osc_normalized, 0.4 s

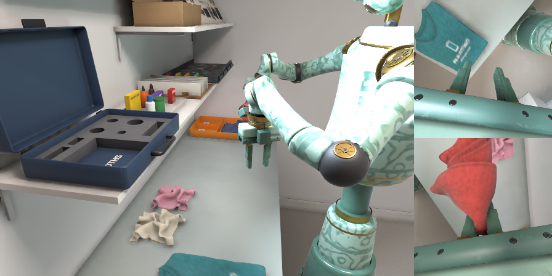R 436 -201 1249, 37 -3 -93, 93 -8 37, 13. L 367 245 1215, -1 0 -100, -91 -41 1, 41. Base. Camera 348 1017 1606, 20 -90 -38, -98 -22 0

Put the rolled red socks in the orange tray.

[0.000, 0.000, 0.000, 0.000, 0.000, 0.000, 0.84, 0.000, 0.000, 0.000, 0.000, 0.000, 0.000, 0.26, 0.000, -0.071, 0.003]
